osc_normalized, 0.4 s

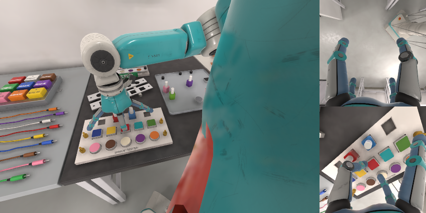R 345 -229 58, -1 0 -100, -78 62 1, 35, tips 0 -24 123, 96 0 109, 0 24 123, -96 0 108. L 349 442 527, 0 0 -100, 0 -100 0, 126, tips 0 73 123, 73 0 123, 0 -73 123, -73 0 123. Base. Head -60 45. Camera 117 -70 375, 35 -61 -71, -87 -50 0

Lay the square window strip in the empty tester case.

[0.043, -0.048, 0.083, 0.000, 0.000, 0.014, 0.26, 0.000, -0.037, 0.000, 0.000, 0.000, 0.000, 0.000, 0.038, 0.000, 0.000, 0.000, 0.000, 0.000, 0.000, 0.000, 0.000, 0.000, 0.000, -1.00, 0.000, 0.000, 0.000, 0.000, 0.000, 0.000, 0.000, 0.000, 0.000, 0.000, 0.000, 0.000, 0.000, 0.000, 0.000, 0.000, 0.000]
